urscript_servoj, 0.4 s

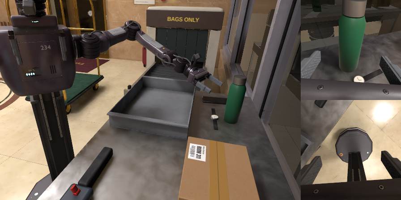R joints 155 7 -109 91 -84 64 166, 374 13 337, 0 0 -100, 0 -100 0, 110. L joints 67 118 -94 98 8 3 96, 447 702 143, 91 29 -31, 30 -95 0, 110. Torso joints 706. Camera 1053 -3 495, -78 45 -44, 50 87 2
servoj([2.7024, 0.1152, -1.8951, 1.5812, -1.4631, 1.1164, 2.9013]) # right
rq_move(0) # right
servoj([1.1700, 2.0577, -1.6428, 1.7153, 0.1453, 0.0477, 1.6807]) # left
rq_move(0) # left
set_torso([0.706])

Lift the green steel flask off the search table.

servoj([2.7013, 0.1166, -1.8957, 1.5824, -1.4628, 1.1152, 2.9009]) # right
servoj([1.1704, 2.0377, -1.6254, 1.6956, 0.1274, 0.0464, 1.6840]) # left
